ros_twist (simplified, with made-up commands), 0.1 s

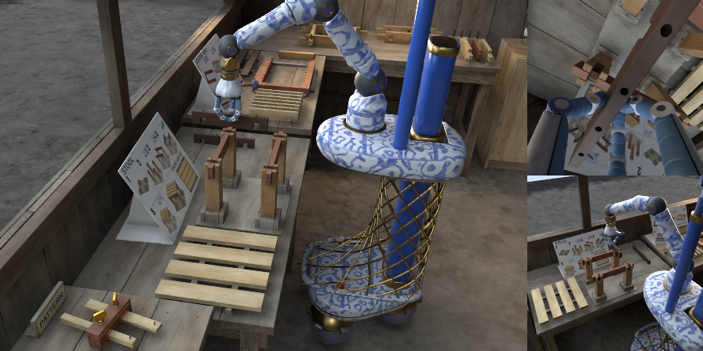R 528 204 1042, 1 -2 -100, 1 100 -2, 11, tips 0 -19 145, 6 9 141, -5 9 141. Base. Camera 170 1790 1816, 12 -84 -53, -99 -16 3

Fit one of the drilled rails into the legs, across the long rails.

twist: {linear: {x: -0.098, y: 0.227, z: 0.003}, angular: {x: 0.00, y: 0.00, z: 0.00}}
gripper: {position: 0.000}
thumb: {thumb_x: 0.000, thumb_y: 0.000, thumb_z: 0.000}
index: {index_x: 0.000, index_y: 0.000, index_z: 0.000}
middle: {middle_x: 0.000, middle_y: 0.000, middle_z: 0.000}
cmd_vel: {linear: {x: 0.000, y: 0.000}, angular: {z: 0.00}}
